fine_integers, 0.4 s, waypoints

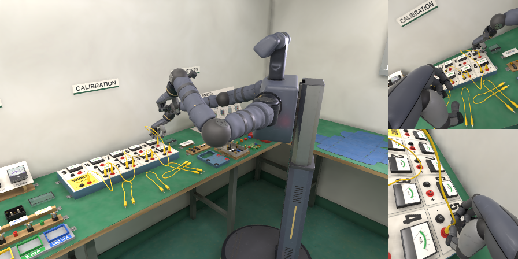R 710 -62 83, -6 23 -97, 97 26 0, 0, tips 18 37 107, 19 53 108, 7 44 68, -10 40 60, -21 40 55. L 471 243 371, -8 -20 -98, -92 38 0, 14, tips 17 -27 107, 17 -67 107, 6 -43 74, -10 -40 66, -21 -39 60. Base. Camera -9 1333 776, 30 -88 -37, -95 -32 0
71002,-6155,8342,-17901,-23377,-2211,0,1775,3679,10657,1902,5292,10823,662,4409,6807,-955,4007,6040,-2086,4008,5494,47150,24257,37053,16452,-24562,1746,1359,1712,-2665,10656,1738,-6722,10744,608,-4326,7406,-971,-4030,6599,-2139,-3871,5979,0,0,0

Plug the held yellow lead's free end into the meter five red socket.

70947,-6135,7038,-17901,-23371,-2202,0,1862,4479,10261,2102,4492,10323,660,4411,6359,-955,4107,5740,-2137,4126,5205,47166,24258,37043,16451,-24561,1745,1314,1709,-2672,10655,1725,-6741,10710,662,-4339,7423,-975,-4041,6553,-2117,-3865,5981,-1,0,-1
